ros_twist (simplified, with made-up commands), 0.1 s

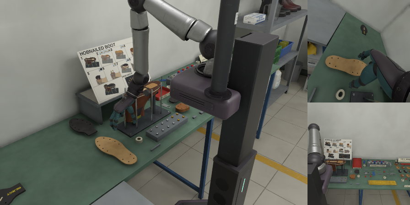R 382 205 147, -9 4 -100, 26 97 2, 90, tips 15 -5 124, 24 100 126, 6 100 125, -10 40 66, -21 39 60. Base. Camera -424 847 846, 60 -63 -49, -73 -69 0

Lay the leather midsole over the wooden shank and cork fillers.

twist: {linear: {x: -0.037, y: 0.115, z: -0.130}, angular: {x: 0.05, y: 0.03, z: 0.56}}
gripper: {position: 0.090}
thumb: {thumb_x: 0.000, thumb_y: 0.000, thumb_z: 0.000}
index: {index_x: 0.000, index_y: 0.000, index_z: 0.000}
middle: {middle_x: 0.000, middle_y: 0.000, middle_z: 0.000}
ring: {ring_x: 0.000, ring_y: 0.000, ring_z: 0.000}
little: {little_x: 0.000, little_y: 0.000, little_z: 0.000}
cmd_vel: {linear: {x: 0.000, y: 0.000}, angular: {z: 0.00}}
